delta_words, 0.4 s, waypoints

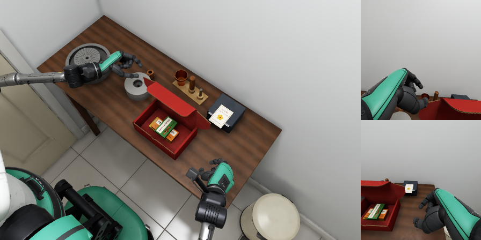R 87 837 246, -33 82 46, 80 -1 59, 14, tips 15 26 125, 15 67 126, 6 43 75, -10 40 66, -21 39 60. L -157 819 606, 82 57 -6, -32 37 -87, 14, tips 15 -26 124, 15 -67 125, 7 -44 74, -10 -40 66, -21 -39 60. Base. Camera 1882, 0 90 44, 100 0 0

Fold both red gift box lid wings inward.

R right 0 close 1t500500500i500500500m500500500r500500500l500500500 L left 10 down 52 away 9 tipnear 25 cw 4 tipright 4 open 1t500500500i500500500m500500500r500500500l500500500
